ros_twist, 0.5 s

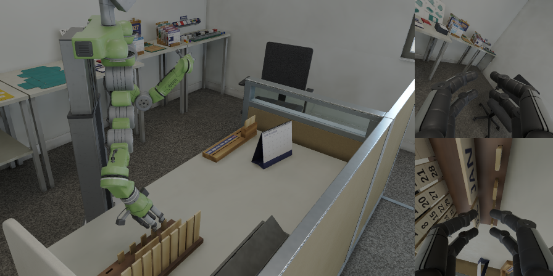R 204 -706 101, 43 14 -89, -68 70 -21, 20, tips 18 -18 146, 18 18 146, -18 18 146, -18 -18 146. L 422 481 333, 11 98 -15, 82 0 58, 20, tips 19 18 147, 18 -18 147, -18 -18 147, -18 18 147. Base. Camera 229 -1612 939, 14 86 -48, 99 -14 4

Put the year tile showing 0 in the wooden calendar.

right_twist: {linear: {x: -0.109, y: -0.072, z: -0.027}, angular: {x: 0.01, y: 0.00, z: 0.00}}
right_gripper: {position: 0.020}
right_thumb: {thumb_x: 0.000, thumb_y: 0.000, thumb_z: 0.000}
right_index: {index_x: 0.000, index_y: 0.000, index_z: 0.000}
right_middle: {middle_x: 0.000, middle_y: 0.000, middle_z: 0.000}
right_ring: {ring_x: 0.000, ring_y: 0.000, ring_z: 0.000}
left_twist: {linear: {x: -0.001, y: 0.000, z: 0.000}, angular: {x: 0.00, y: 0.00, z: 0.00}}
left_gripper: {position: 0.020}
left_thumb: {thumb_x: 0.000, thumb_y: 0.000, thumb_z: 0.000}
left_index: {index_x: 0.000, index_y: 0.000, index_z: 0.000}
left_middle: {middle_x: 0.000, middle_y: 0.000, middle_z: 0.000}
left_ring: {ring_x: 0.000, ring_y: 0.000, ring_z: 0.000}
cmd_vel: {linear: {x: 0.000, y: 0.000}, angular: {z: 0.000}}
